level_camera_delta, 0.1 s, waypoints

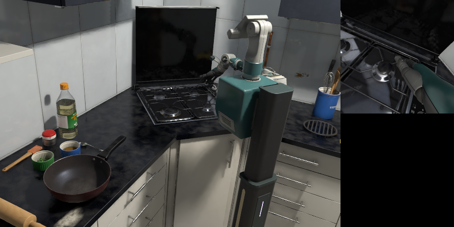R 288 767 1959, -27 91 -31, -34 21 92, 29, tips 60 101 76, 27 140 100, 4 149 106, -17 137 105, -41 116 91. Base. Camera 1751, 2 45 89, 100 -6 0

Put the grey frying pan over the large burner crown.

R500500500499500501471t486470512i490429527m500411498r504432505l507462509 B500500500
